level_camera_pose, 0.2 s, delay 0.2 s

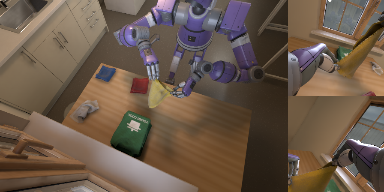R 9 611 400, 15 81 -56, 22 -58 -78, 0, tips 15 42 125, 22 52 126, 3 51 126, -13 47 122. L 105 788 401, -78 63 5, 9 4 100, 0, tips 15 -40 124, 22 -50 126, 4 -46 125, -12 -47 122. Base. Camera 1816, -7 90 44, 100 8 0
R502653350515581444522442422000t500500500i500500500m500500500r500500500 L526697350422563505509504600000t500500500i500500500m500500500r500500500 B500500500

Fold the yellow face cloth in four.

R504656354517587453529450418000t507545471i496471485m502486492 L538692348436577504517508598000t507456472i495529484m501512492
